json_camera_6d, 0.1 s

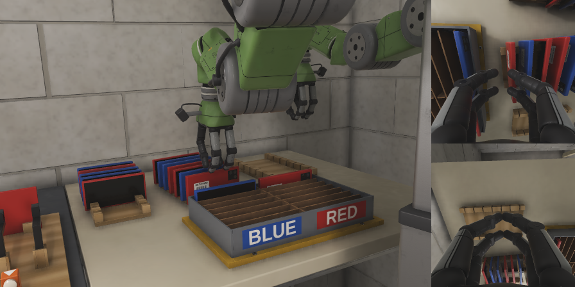R 248 -84 1108, 4 98 19, 42 16 -89, 0, tips 18 -8 146, 18 5 146, -18 7 146, -18 -6 146. L 0 46 863, 1 96 28, -41 -25 88, 15, tips 18 15 146, 18 -16 147, -18 -16 146, -18 16 146. Base. Camera 317, -4 -98 -20
{"right": {"position": [0.248, -0.084, 1.108], "rotation": [0.906, -0.120, 0.406, 0.421, 0.158, -0.893], "gripper": 0.000, "thumb": [0.018, -0.008, 0.146], "index": [0.018, 0.005, 0.146], "middle": [-0.018, 0.007, 0.146], "ring": [-0.018, -0.006, 0.146]}, "left": {"position": [0.000, 0.046, 0.863], "rotation": [-0.912, 0.127, -0.391, -0.411, -0.248, 0.877], "gripper": 0.015, "thumb": [0.018, 0.015, 0.146], "index": [0.018, -0.016, 0.147], "middle": [-0.018, -0.016, 0.146], "ring": [-0.018, 0.016, 0.146]}, "base": [0.000, 0.000, 0.000]}

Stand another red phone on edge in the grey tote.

{"right": {"position": [0.248, -0.084, 1.108], "rotation": [0.906, -0.121, 0.406, 0.421, 0.157, -0.893], "gripper": 0.000, "thumb": [0.018, -0.005, 0.144], "index": [0.018, 0.001, 0.144], "middle": [-0.018, 0.004, 0.144], "ring": [-0.018, -0.002, 0.144]}, "left": {"position": [-0.054, 0.046, 0.865], "rotation": [-0.913, 0.116, -0.390, -0.407, -0.258, 0.876], "gripper": 0.016, "thumb": [0.019, 0.015, 0.146], "index": [0.018, -0.016, 0.146], "middle": [-0.018, -0.016, 0.146], "ring": [-0.018, 0.016, 0.146]}, "base": [0.000, 0.000, 0.000]}
